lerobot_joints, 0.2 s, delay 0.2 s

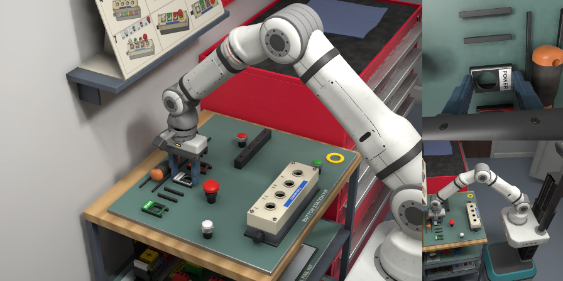R joints 7 45 89 0 45 83, 660 -72 832, 1 0 -100, 100 0 1, 51. Torso joints 462. Base. Camera -116 1024 1799, 45 -71 -54, -85 -52 -3
{"j1.pos": 6.9, "j2.pos": 45.1, "j3.pos": 89.3, "j4.pos": 0.2, "j5.pos": 44.8, "j6.pos": 82.6, "grip.pos": 46, "t1.pos": 461.6, "forward.pos": 0.0, "left.pos": 0.0, "turn_left.pos": 0.0}

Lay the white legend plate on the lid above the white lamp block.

{"j1.pos": 7.0, "j2.pos": 42.5, "j3.pos": 91.3, "j4.pos": 0.3, "j5.pos": 43.6, "j6.pos": 82.6, "grip.pos": 43, "t1.pos": 461.6, "forward.pos": 0.0, "left.pos": 0.0, "turn_left.pos": 0.0}
